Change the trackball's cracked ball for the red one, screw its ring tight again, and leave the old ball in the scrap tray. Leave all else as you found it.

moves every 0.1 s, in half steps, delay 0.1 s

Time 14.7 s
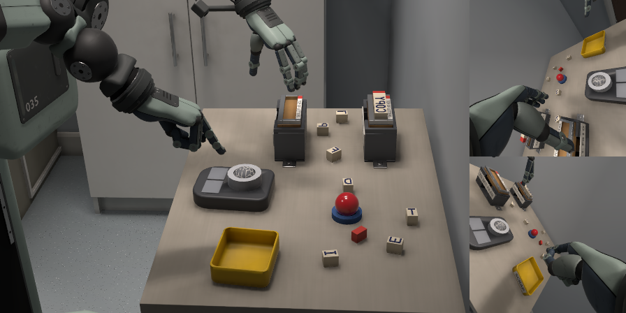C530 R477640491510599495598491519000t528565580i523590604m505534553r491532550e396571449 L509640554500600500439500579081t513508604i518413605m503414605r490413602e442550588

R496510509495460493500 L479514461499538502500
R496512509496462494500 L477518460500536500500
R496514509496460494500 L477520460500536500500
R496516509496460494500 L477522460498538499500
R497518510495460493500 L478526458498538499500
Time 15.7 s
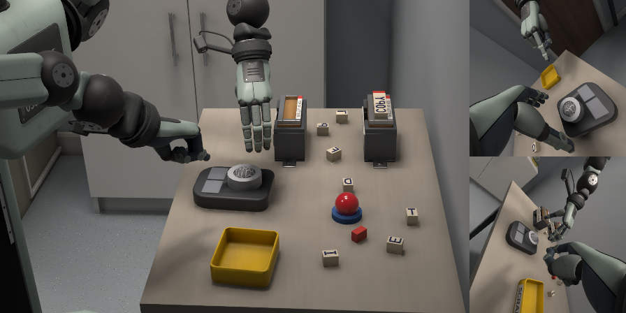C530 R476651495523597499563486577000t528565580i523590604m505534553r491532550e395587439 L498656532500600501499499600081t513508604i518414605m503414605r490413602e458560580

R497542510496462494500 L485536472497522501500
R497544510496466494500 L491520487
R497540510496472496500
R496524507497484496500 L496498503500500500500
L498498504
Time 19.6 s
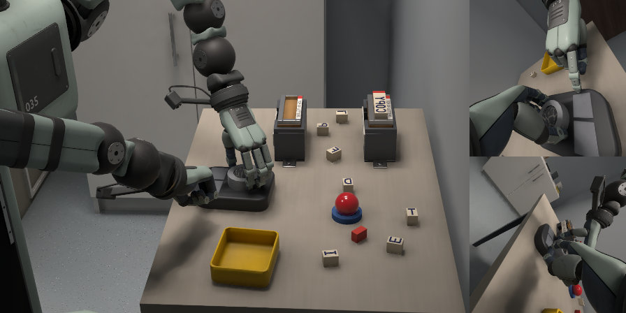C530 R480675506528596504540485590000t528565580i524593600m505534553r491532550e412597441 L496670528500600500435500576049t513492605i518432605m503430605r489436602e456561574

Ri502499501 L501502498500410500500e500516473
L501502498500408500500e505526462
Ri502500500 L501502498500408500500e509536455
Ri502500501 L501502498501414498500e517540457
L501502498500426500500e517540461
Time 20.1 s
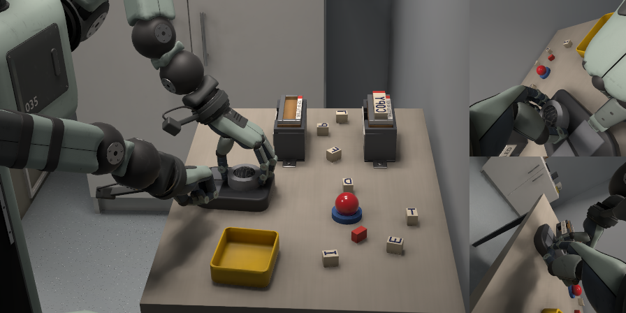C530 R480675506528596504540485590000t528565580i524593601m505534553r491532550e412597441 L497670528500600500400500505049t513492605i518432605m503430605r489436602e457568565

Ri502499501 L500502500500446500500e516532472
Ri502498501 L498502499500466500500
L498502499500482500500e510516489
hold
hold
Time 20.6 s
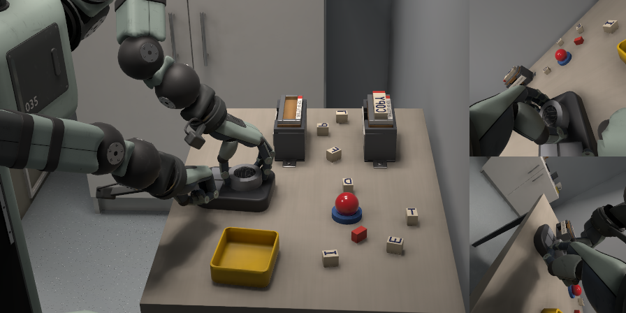C530 R480675506528596504540484590000t528565580i525593602m505534553r491532550e412597441 L497670528501600500405501469049t513492605i518432605m503430605r489436602e460572562

Ri502499500
hold
Lt501481498i499510499m500506499r500502500
R498508504i501499500 L498502499502498501500t500499500i500501500m500501500r500501500
R498510504i501498500 Lt500501500i500499500m500499500r500499500
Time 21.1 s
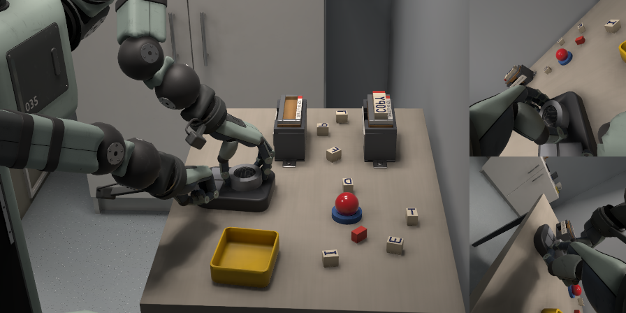C530 R480675506528596504540484590000t528565580i525593602m505534553r491532550e412597441 L497670528501600500405501469051t513493605i518431606m503429605r489435602e460572561

L498502499499502502500
Ri501498501 L497502501499506502500t501500500i500499500m500499500r500499500
L497502501499508502500t501500500m500499500r500499500
L497500501500516500500t501504500i500495500m500495500r501495500
L499498502500528500500t500507500i500491500m500491500r501488500
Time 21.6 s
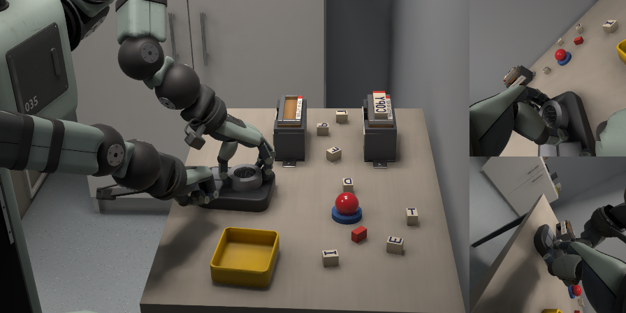C530 R480675506529596505540484590000t528565580i524593602m505534553r491532550e412597441 L497670528500600500403500475056t513495604i518428606m503426605r489432602e460572562

L498498504500548500500t500508500i500489500m500489500r501486499
L497500505500574500500i500494500m500494500r500489500
Ri501497501 L497500505499592502500t500502500m500499500r500495500
L497498505499598502500m500502500
L497498505500598500500
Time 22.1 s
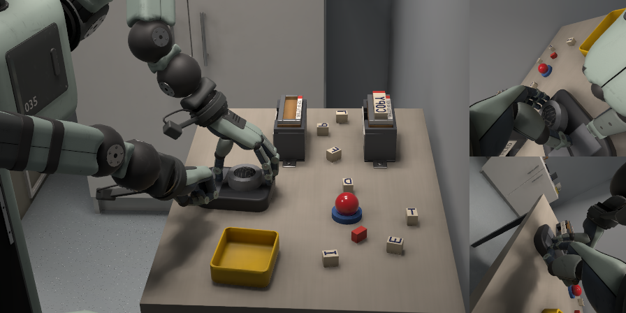C530 R480675506529596505540484590000t528565580i524593602m505534553r491532550e412597441 L496670528500600500405500532072t513503604i518419606m503418605r490418602e467567579

L497498505500598500500e559522616
Ri501497501 L498500504500600500500
L500500504498600499500
L500498504498602499500
Ri501497502 L499498506500602500500
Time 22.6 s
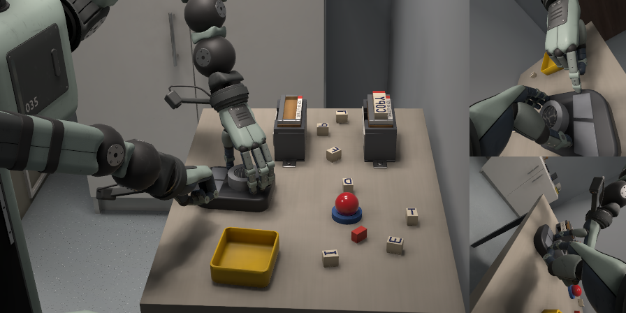C530 R480675506529596505540484590000t528565580i524592602m505534553r491532550e412597440 L496670528500600500466500594071t513502604i518419606m503419605r490418602e478574603

L500500504500600500500
L500500504500600500500
R497510501i501498501 L500500504500600500500
L500500504500600500500
L502500505500592500500
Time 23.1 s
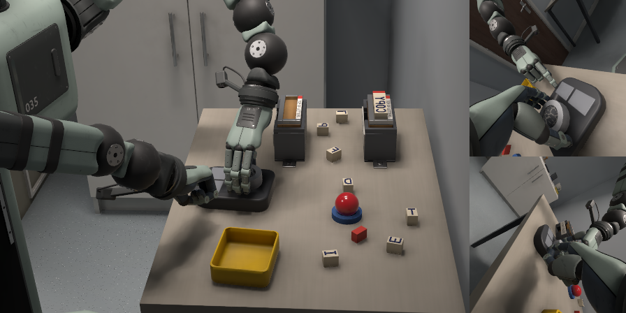C530 R480675506529596505540484590000t528565580i524592602m505534553r491532550e412597440 L496670529501600500560499580071t513502604i518419606m503419605r490418602e482580597

L500500504499580502500
Ri501498500 L500500504499558502500
L500500504500536500500
Ri502498500 L498500504500518500500
Ri501496501 L498500504
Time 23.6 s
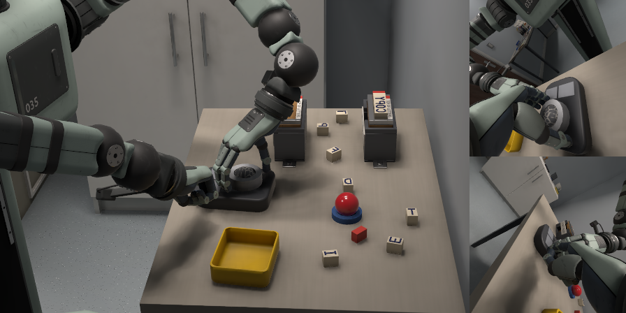C530 R480675506529596505540484590000t528565580i524593602m505534553r491532550e412597440 L496670529500600500590500544071t513502604i518419606m503419605r490418602e483584586

hold
hold
L498498504500496500500t500496500i499502500m500503500r500504500
L496498503500494500500t500495500i499504500m500505500r500505500
L496498503500494500500t500495500r500505500
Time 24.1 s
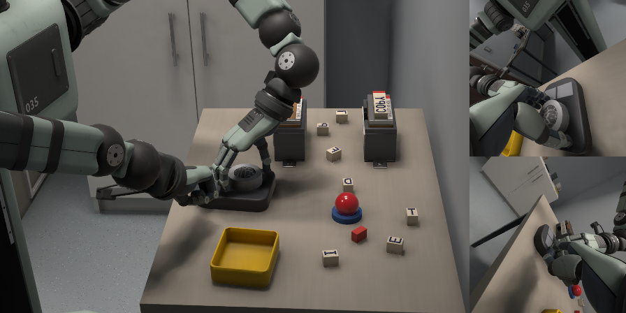C530 R480675506529596505540484590000t528565580i524593601m505534553r491532550e412597440 L496670530500600500590500544068t513501605i518420606m503420605r490420602e483584587

Ri501496502 L496500503500494500500t500495500i500504500m500505500r500505500
L499500502500494500500t500495500i500504500m500505500r500505500
L499500502500494500500t500495500m500505500r500505500
L499500502500490500500t499500500i500504500m500505500r500505500
L498500504500484500500i500504500m500505500r500505500
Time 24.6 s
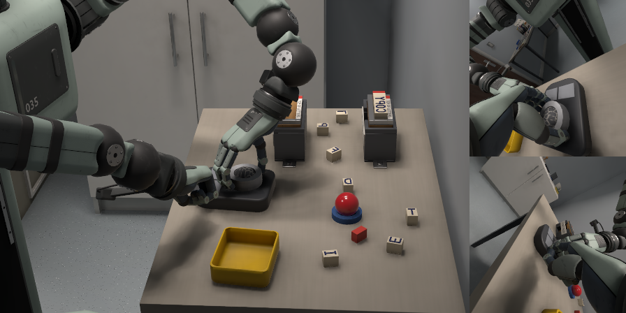C530 R480675506529596505540484590000t528565580i524593602m505534553r491532550e412597440 L496670530500600500587500549056t513495604i517426606m503428606r490428602e483583588

L499498502500470500500t500501500m500505500r500505500
Ri501495501 L499498502500452500500i500504500m500501500r500505500
L500498500500426500500i500504500r500505500e502486559
L498500499500404500500i500504500r500505500
Ri501495502 L500498500498394499500i500499500r500502500
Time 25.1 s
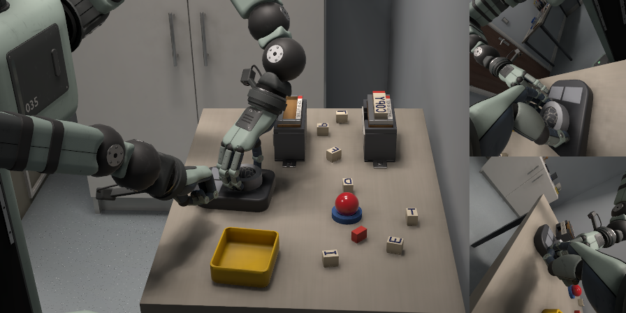C530 R480675506529596505540484590000t528565580i524593601m505534553r491532550e412597440 L495670529500600501557500582054t513497604i517431606m503430606r490435602e482579600

Ri501495502 L500500500500392500500t500492500i500503499m500503499r500501500
L500500500500392500500t501486500i500506499m500505499r500502500
L500500500500392500500t501481499i500510499m500506499
L500500500501394498500t501483499m500507499r500503499
L500502500501396498500t501483498i500511499m500508498r500504499e471474428
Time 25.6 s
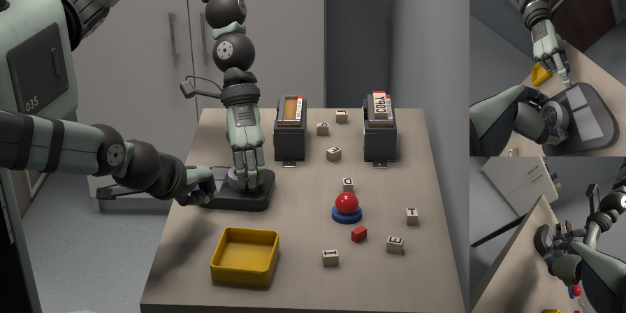C530 R480675506529596505540484590000t528565580i524592602m505534553r491532550e412597440 L496670528500600500463500593050t513493605i518431605m503430605r489434602e476571600

L500502500500398500500e484498423
L502502501500396500500e480504405
L502502501502394501500t500484499m501508499
L502502501502394501500
L502502501501402498500
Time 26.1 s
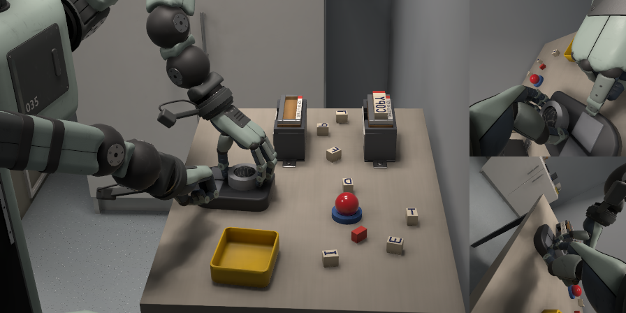C530 R480675506529596505540484590000t528565580i524593602m505534553r491532550e412597440 L497669528500600500403500525050t514493605i518432605m503430605r489435602e469571575

Ri501494502 L499502502501418498500
L499502502502444501500
L497502501501466503500
L497502501500484500500
L496502500500494500500
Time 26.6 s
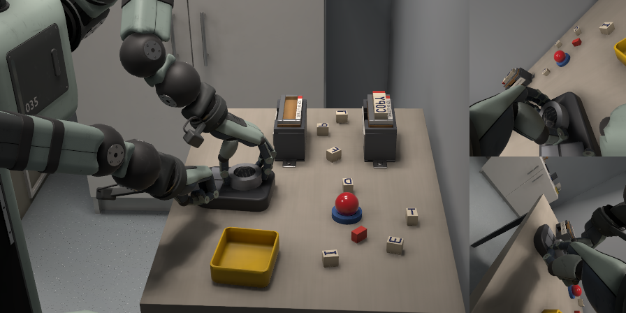C530 R480675506529596505540484590000t528565580i524592602m505534553r491532550e412597441 L497669528500600500404500471050t513494605i518432605m503430605r489435602e464575564

Ri501494503
hold
hold
Ri501495502
hold
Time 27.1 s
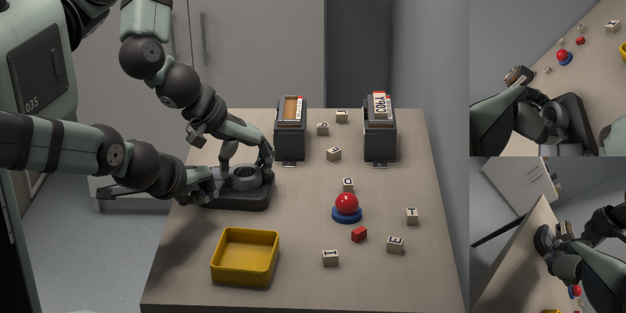C530 R480675506529596505540484590000t528565580i524592603m505534553r491532550e412597440 L497669528501600500405501470050t513494605i518432605m503430605r489435602e464575564

hold
Ri501495501
hold
Ri501496501
Ri501496501
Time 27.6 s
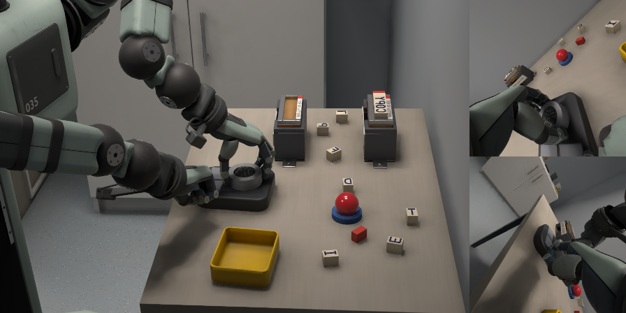C530 R480675506529596505540484590000t528565580i524592602m505534553r491532550e412597440 L497669528501600500405501470050t513494605i518432605m503430605r489435602e464575564

Ri501495501
hold
hold
hold
L497502501502498501500t500486499i499508499m500506499r501503500
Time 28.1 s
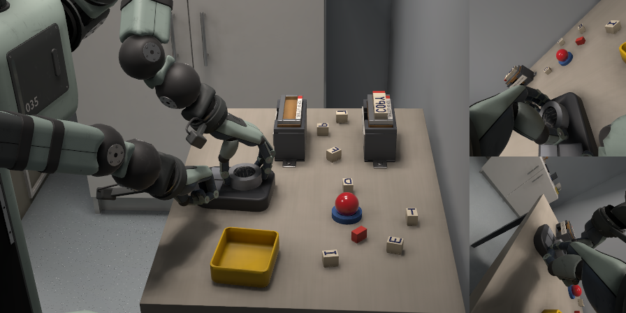C530 R480675506529596505540484590000t528565580i524593602m505534553r491532550e412597440 L497669528501600500405501470050t513494605i518432605m503430605r489435602e464575564

Ri501494502 Lt500495500i500503500m500502500r500501500
Lt500501500i500499500m500499500r500499500
L497502501499504502500
L497502501499506502500t500501500i500499500m500499500r500499500
L496500503500510500500t500501500r500499500
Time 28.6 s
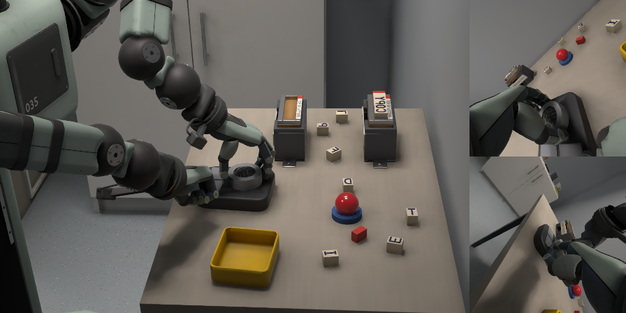C530 R480675506529596505540484590000t528565580i524593601m505534553r491532550e412597440 L497669528500600500405500470053t513495605i518430605m503428606r489433602e464575564

L496500503500522500500t500503500i500498500m500498500r500497500
L496498504500536500500t500506500i500492500m500493500r500492500e516490530
L496498504500562500500t500508500i500488500m500489500r500487500
L496498504499586502500t500505500i500490500m500492500
Ri501493503 L497498505499596502500t500501500i500496500m500497500
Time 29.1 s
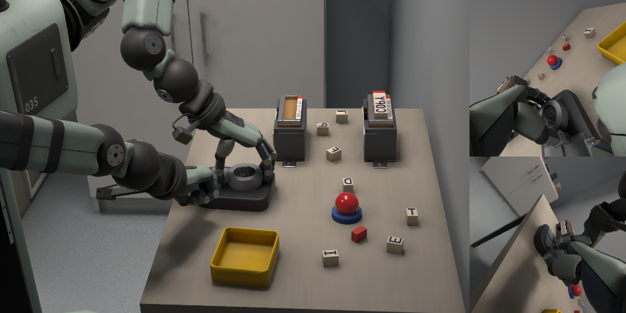C530 R480675506529596505540484590000t528565580i524593601m505534553r491532550e412597441 L496669528500600501400500506070t512502605i518420606m503420606r489423602e469571575

L496498504498598499500t500499500i500501500
L496500504498600499500
L497500505500600500500
Ri501494502 L500498504500600500500
L500498504500598500500
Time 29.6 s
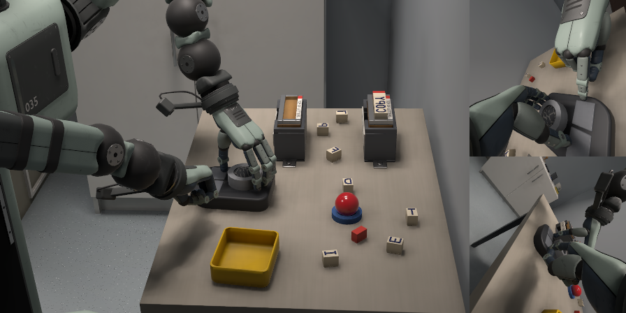C530 R480675506529596505540484590000t528565580i524592602m505534553r491532550e412597440 L495669529500600501449500586070t512502605i518420606m503419606r489420602e479575603

L500500504500600500500e525540548
Ri501495501 L498500504498600499500
L500500504498602499500
L500500504500600500500
L500500504500600500500
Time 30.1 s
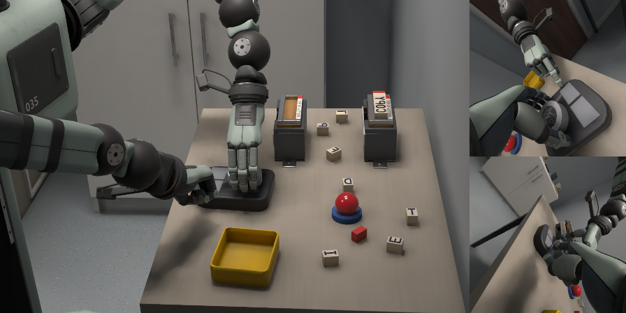C530 R480675506529596505540484590000t528565580i524592602m505534553r491532550e412597440 L495669530501600500529500596070t512502605i518420606m503419606r489420602e484582606

L498500504500598500500
L498500504500586500500
L498500504502570501500
L500500504502546501500
L500500504500526500500
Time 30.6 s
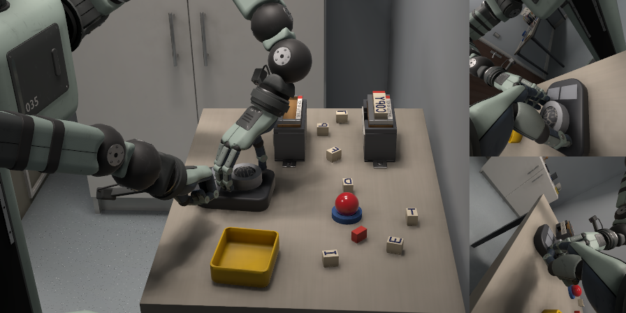C530 R480675506529596505540484590000t528565580i524593601m505534553r491532550e412597440 L496669530500600500588500548070t512502605i518420606m503419606r489420602e484584590

L498498504500512500500
hold
hold
Ri501494503
Lt500499500i500501500r501502500
L502500501500496500500t500496500i500504500m500504500r501505500
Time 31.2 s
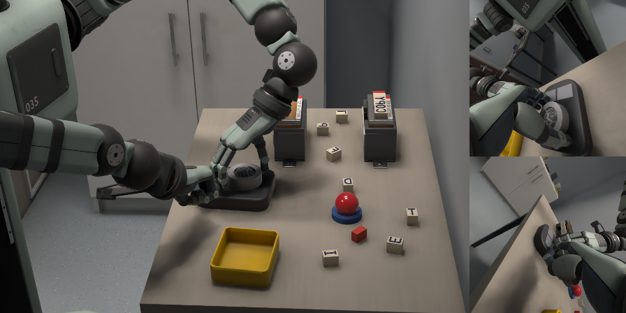C530 R480675506529596505540484590000t528565580i524593602m505534553r491532550e412597440 L495669530500600501590500543070t512502605i518420606m503419606r489420602e484584589

L503500499500494500500
Ri501493502 L503500499498494499500t500496500i500504500m500504500r500505500
L502500501498494499500t500496500i500504500m500504500r500505500
Ri501493502 L499500502500494500500i500504500m500504500r500505500
Ri501494501 L499498502500492500500t500496500i500504500m500505500r500505500
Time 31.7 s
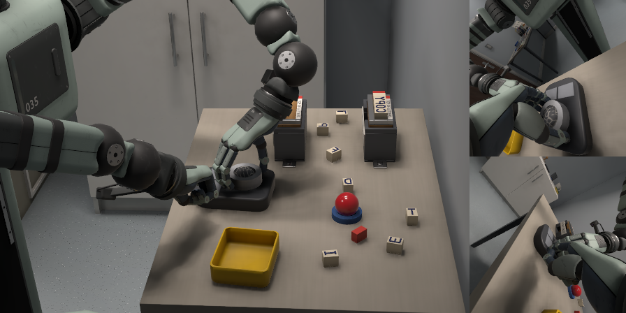C530 R480675506529596505540484590000t528565580i524592602m505534553r491532550e412597440 L496669530501600500588499547059t513496605i518425606m503424606r490427602e484584590

Ri501495501 L499498502500490500500i500504500m500505500r500505500
L499498502500486500500t500496500i500504500m500505500r500505500
L497500501500470500500t500501500i500504500m500505500r500505500
L497500501500452500500t500499500i500501500m500501499r500502500
L497500501500426500500t501491500i499503500m500502499e507498568
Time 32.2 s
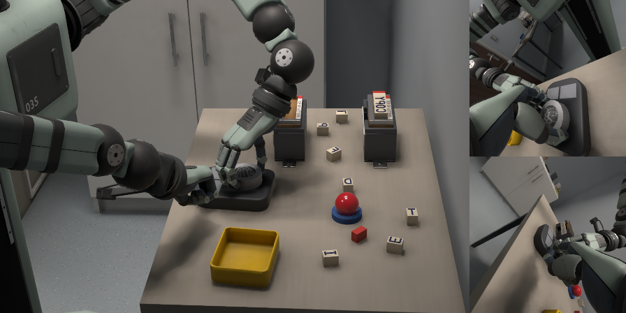C530 R480675506529596505540484590000t528565580i524593602m505534553r491532550e412597440 L496669530500600500578499562053t512495605i518430606m503430606r490434602e484583596

L497500501500404500500t501483499i499506500m500503499
L498498499498394499500t502481498i499508499m500504499
Ri501494502 L499498497498394499500t502482498i500510499m500506499r500503500
L499498497500392500500m500507499
L499498497500392500500t501483498m500508499
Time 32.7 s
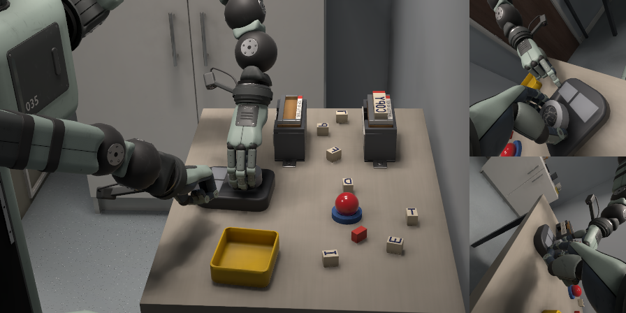C530 R480675506529596505540484590000t528565580i524592602m505534553r491532550e412597440 L496669529500600501492499600050t513492605i518430605m503429605r490434602e482580610

L499500497500394500500
L501500498500398500500e478472427
L501500498500398500500
L501500498500400500500e462478383
L503500499501398498500
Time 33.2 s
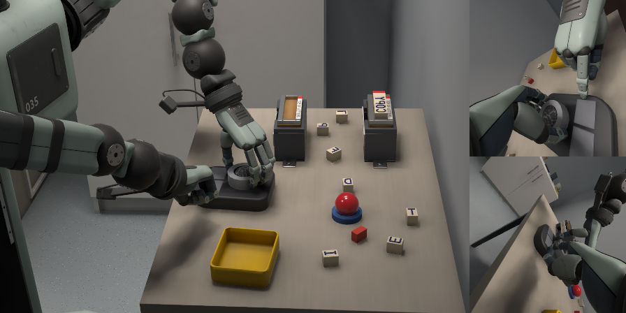C530 R480675506529596505540484590000t528565580i524592602m505534553r491532550e412597440 L496669529500600500420500560050t513492605i518430605m503429605r490434602e476572590

Ri501494503 L503502499501394498500
L503500499501400498500
L502500501500414500500
Ri501493502 L502502501500438500500
Ri501492502 L500500500500464500500
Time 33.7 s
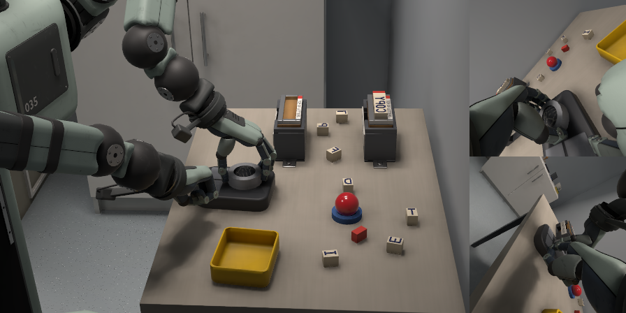C530 R480675506529596505540484590000t528565580i524593602m505534553r491532550e412597441 L497669528501600500403501477050t512493605i518431605m503430605r490435602e466575566

L499500502500484500500
Ri501494502 L499502502500494500500
hold
hold
hold
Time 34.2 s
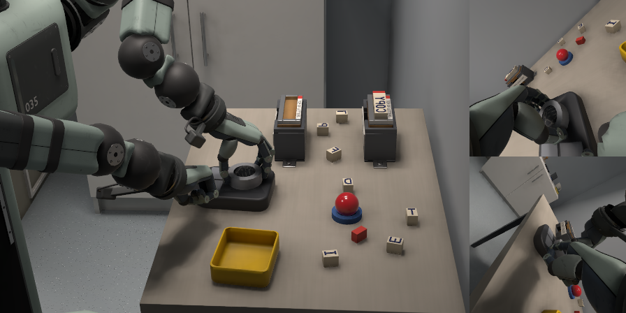C530 R480675506529596505540484590000t528565580i524592602m505534553r491532550e412597441 L497669528501600500405501470050t512492605i518431605m503429605r490435602e466575564

Ri501495501
hold
hold
Ri501494502
hold
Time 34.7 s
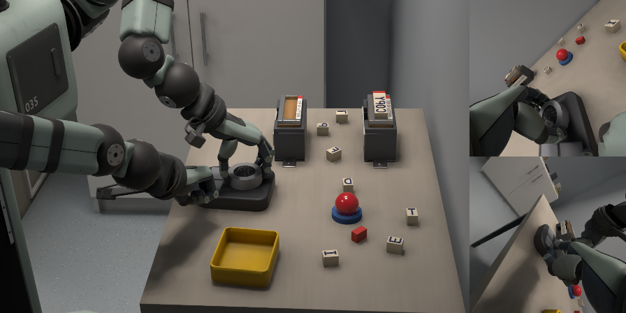C530 R480675506529596505540484590000t528565580i524593601m505534553r491532550e412597441 L497669528501600500405501470050t512492605i518431605m503429605r490435602e466575564

hold
hold
hold
L500500500499498502500t501488500i499506500m501504500
Ri501493502 L500500500499496502500t500497500i500501500m500501500r500501500
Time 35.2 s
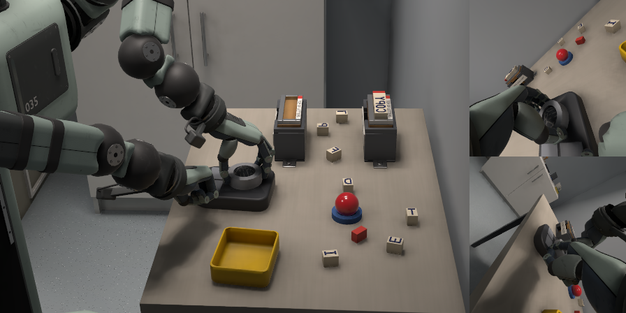C530 R480675506529596505540484590000t528565580i524593602m505534553r491532550e412597440 L497669528501600500405501470050t512492605i518431605m503429605r490435602e466575564

L499500502500500500500t500501500i500499500m500499500r500499500
L499502502500504500500e506506501
L499500502500506500500t500501500i500499500m500499500r500499500e509504504
L499500502500510500500i500499500m500499500r500499500
Ri501493503 L498498504500522500500t500504500i500496500m500496500r500496500
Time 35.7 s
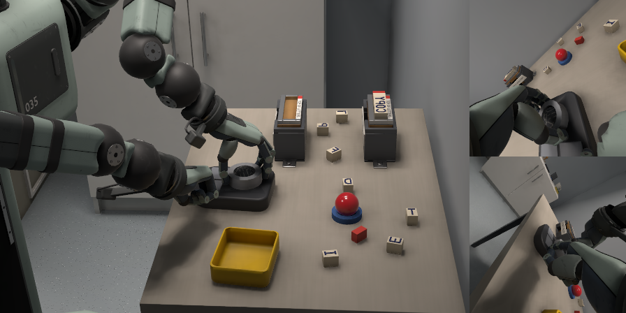C530 R480675506529596505540484590000t528565580i524593602m505534553r491532550e412597441 L497669528500600500404500472054t512494605i518428605m503427605r489433602e467576565

L496498503500536500500t501507500i500492500m500493500r500489500
L498498504498560499500t501507500i500492500m500492500r500485500
L497498505498584499500m500495500r500489500
Ri501493502 L496498504500596500500r500495499
L496498504500598500500
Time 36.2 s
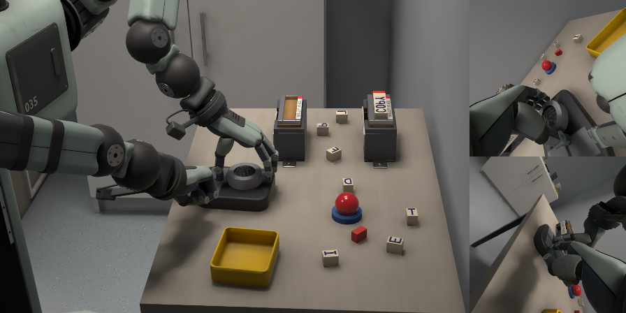C530 R480675506529596505540484590000t528565580i524592602m505534553r491532550e412597441 L496669528500600501405500532070t513502605i518420605m503419605r489419602e472571581

L496498503499598502500e553526627
L497498505499600502500
L499500506500600500500
Ri501493502 L500498504498602499500
L498500504498602499500
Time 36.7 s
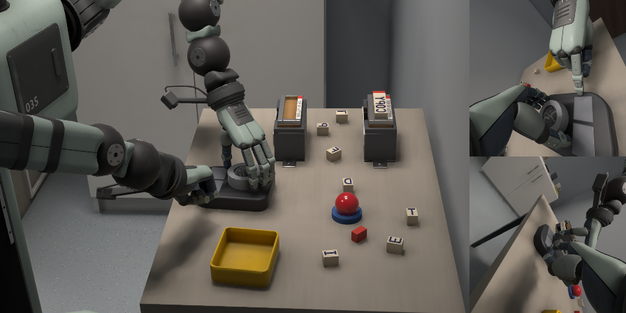C530 R480675506529596505540484590000t528565580i524592602m505534553r491532550e412597440 L495669529500600501466499594070t513502605i518420605m503419605r489419602e482579609

L500500504498600499500
L500500504500600500500
Ri501494502 L500500504500600500500
L498500504500600500500
L499500502500596500500
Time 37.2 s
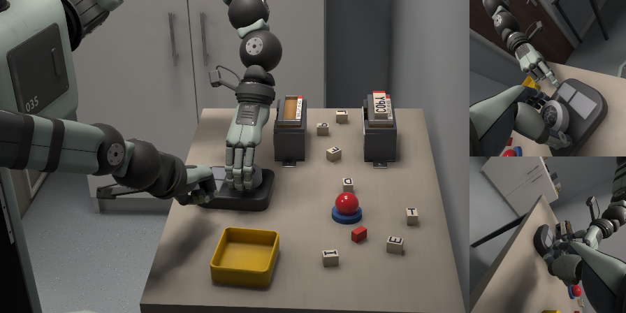C530 R480675506529596505540484590000t528565580i524592602m505534553r491532550e412597440 L496669530500600500553500585070t513502605i518420605m503419605r489419602e485583604

L500500504500586500500
L500500504500570500500
L498500504500546500500
L499498502500526500500
L499498502500512500500
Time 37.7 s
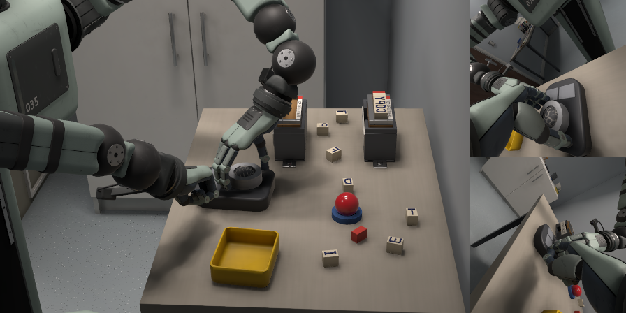C530 R480675506529596505540484590000t528565580i524592602m505534553r491532550e412597440 L496669530500600500590500544070t513502605i518420605m503419605r489419602e484585590

hold
hold
L501500503500496500500t500499500i500501500m501501500r500503500
L502500501500494500500t500495500i500505500m501505500r500506500
L500500500500494500500
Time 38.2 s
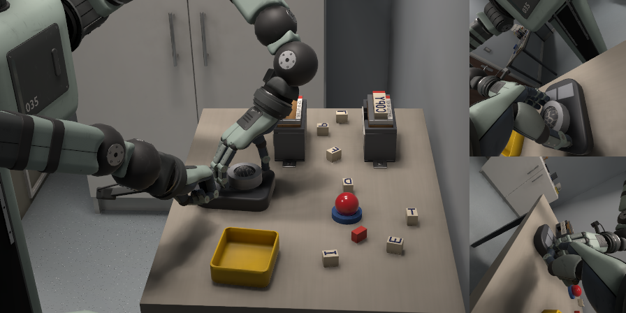C530 R480675506529596505540484590000t528565580i524592602m505534553r491532550e412597440 L496669530500600500590500545068t513501605i518421605m504421605r489421602e484585590

L500500500500494500500t500496500i500504500m500505500r500506500
L499500502500494500500t500496500i500505500m500505500r500506500
L499498502500492500500t500496500m500505500r500506500
L497498501500490500500t500496500i500505500m500505500r500506500
L497500501500484500500t500496500i500505500m500505500r500505500
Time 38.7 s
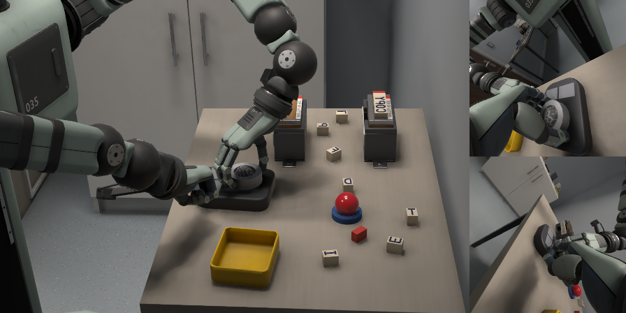C530 R480675506529596505540484590000t528565580i524592602m505534553r491532550e412597440 L496669530500600500586500551055t513495605i518428605m504428605r489430602e484585591

L499500502500470500500t500501500i500505500m500505500r500505500e508504533
Ri500493502 L499498502500452500500t500499500i499500500m499500500
L499498502500426500500t501492500i500503500m500501500
L498498499500404500500t501485499i500506499m500503499
L498498499500394500500t501481499i500510499m500506499
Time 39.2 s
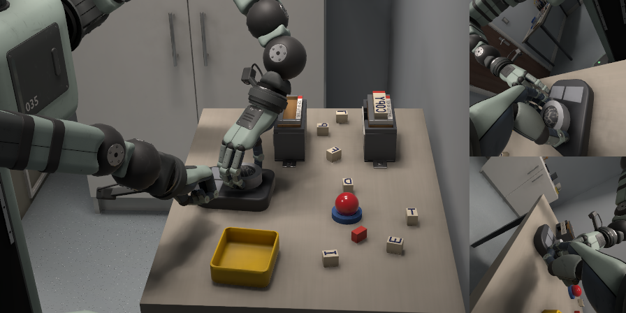C530 R480675506529596505540484590000t528565580i524592602m505534553r491532550e412597440 L496669530500600501557499582053t512495605i518430605m503429606r489435602e485584605

L496498498500392500500
L497498496498392499500t502482498i499511499m500508499r500502500
Ri501494502 L499498497498392499500e487478489
L499498497500394500500
L499498497500396500500r500503500e480470423
